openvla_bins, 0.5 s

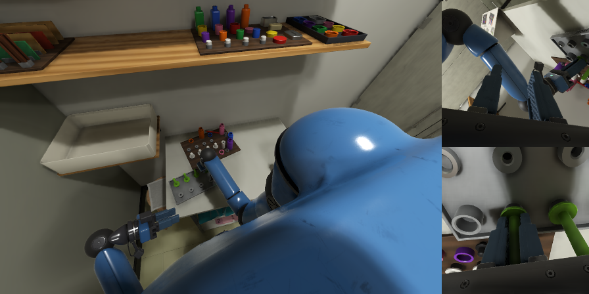R -95 135 899, -15 42 89, -83 44 -35, 16. L -182 267 573, 83 -12 55, -56 -22 80, 36. Base. Head -38 52. Camera 1638, 0 -61 -79

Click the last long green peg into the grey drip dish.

128 125 125 129 129 127 84 131 130 126 128 128 128 97 128 128 128 128 128
